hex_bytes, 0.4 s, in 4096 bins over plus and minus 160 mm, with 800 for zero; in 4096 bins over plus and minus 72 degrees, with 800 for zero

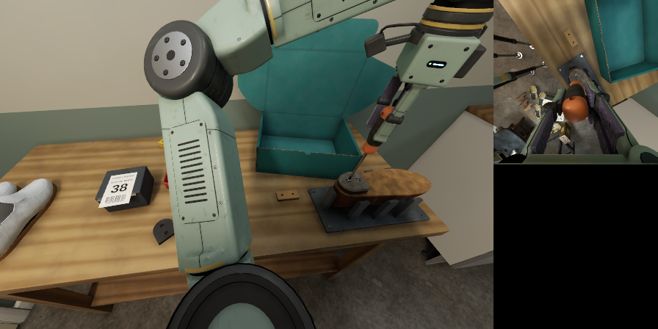R 259 193 287, 2 100 3, 42 -3 90, 33. Base. Head -4 46. Camera 499, 0 72 69, 100 0 0

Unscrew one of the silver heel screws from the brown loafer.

8037FE7B17FC7FF852CDE800800800800800
